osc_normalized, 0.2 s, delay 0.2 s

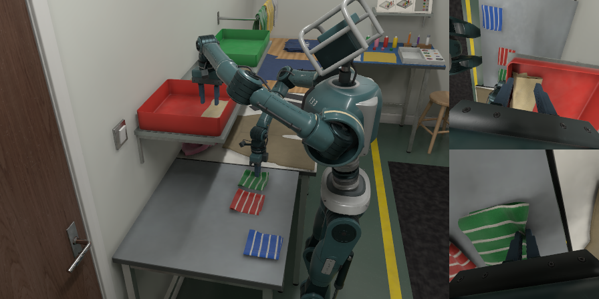R 353 -236 16, 0 1 -100, -14 -99 -1, 10. L 493 14 481, 0 0 -100, 100 -8 0, 43. Base. Camera 87 1351 1095, 22 -83 -51, -97 -24 -3

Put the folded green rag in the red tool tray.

[0.004, 0.013, 0.004, 0.000, 0.000, 0.000, 0.88, 0.000, 0.000, 0.000, 0.000, 0.000, 0.000, 0.21, 0.000, 0.000, 0.000]
